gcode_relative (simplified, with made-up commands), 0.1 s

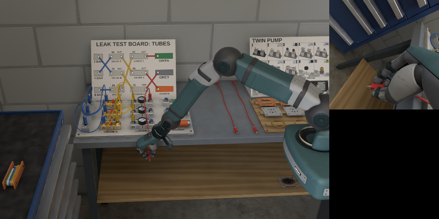R 609 -327 748, -11 -29 -95, 99 -11 -8, 8, tips 15 31 125, 24 53 126, 7 56 126. Base. Camera 632 1034 1797, -6 -85 -52, -100 7 0

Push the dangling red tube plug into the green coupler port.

G91 G1 X0.0 Y0.0 Z0.0 A0.0 B0.0 C0.0 S0.0
M100 (index) 0.7 1.0 -0.2
